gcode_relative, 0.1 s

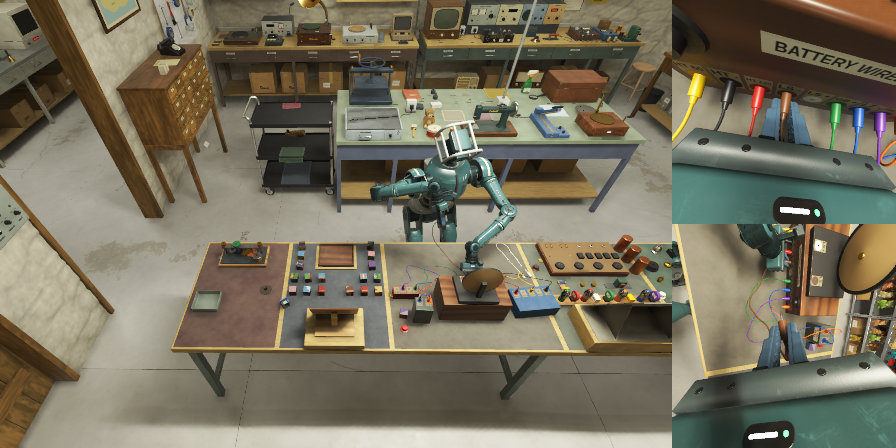R 409 -221 1195, 41 18 -90, 91 0 41, 11. L 596 -64 845, 63 -19 -75, -28 -96 1, 11. Base. Camera 1552 -1057 2500, -69 16 -71, 25 97 -2

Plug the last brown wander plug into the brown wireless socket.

T1 G91 G1 X0.0 Y0.0 Z0.0 A0.0 B0.0 C0.0 S0.4
T2 G91 G1 X0.0 Y0.0 Z0.0 A0.0 B0.0 C0.0 S22.5
